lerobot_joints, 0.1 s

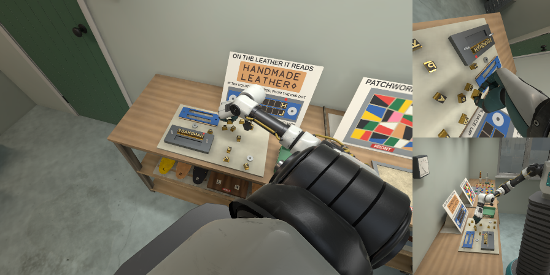R joints -6 48 99 50 -58 -48, 415 -479 90, 13 -40 -91, 70 68 -20, 5, tips 16 32 124, 16 59 125, 7 45 64, -10 43 57, -22 42 52. Torso joints 447. Base. Head -38 55. Camera 47 -51 739, 45 -36 -82, -62 -78 0
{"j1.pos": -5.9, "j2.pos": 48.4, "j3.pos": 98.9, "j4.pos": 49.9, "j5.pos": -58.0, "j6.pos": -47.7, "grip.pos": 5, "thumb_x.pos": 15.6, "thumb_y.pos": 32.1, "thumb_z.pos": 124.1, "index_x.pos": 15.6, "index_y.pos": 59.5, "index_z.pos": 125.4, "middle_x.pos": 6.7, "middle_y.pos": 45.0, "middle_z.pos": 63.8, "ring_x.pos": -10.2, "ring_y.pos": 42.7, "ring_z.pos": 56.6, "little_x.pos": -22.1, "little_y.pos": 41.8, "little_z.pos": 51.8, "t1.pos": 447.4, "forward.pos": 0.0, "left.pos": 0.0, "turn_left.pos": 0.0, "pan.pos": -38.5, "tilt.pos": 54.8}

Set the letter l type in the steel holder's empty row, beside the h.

{"j1.pos": -1.3, "j2.pos": 44.1, "j3.pos": 98.5, "j4.pos": 50.9, "j5.pos": -64.6, "j6.pos": -58.9, "grip.pos": 0, "thumb_x.pos": 16.6, "thumb_y.pos": 47.0, "thumb_z.pos": 119.6, "index_x.pos": 18.6, "index_y.pos": 43.4, "index_z.pos": 119.9, "middle_x.pos": 6.7, "middle_y.pos": 45.0, "middle_z.pos": 62.8, "ring_x.pos": -10.2, "ring_y.pos": 43.2, "ring_z.pos": 55.9, "little_x.pos": -21.2, "little_y.pos": 41.8, "little_z.pos": 50.9, "t1.pos": 447.4, "forward.pos": 0.1, "left.pos": 0.1, "turn_left.pos": 0.0, "pan.pos": -38.5, "tilt.pos": 54.8}
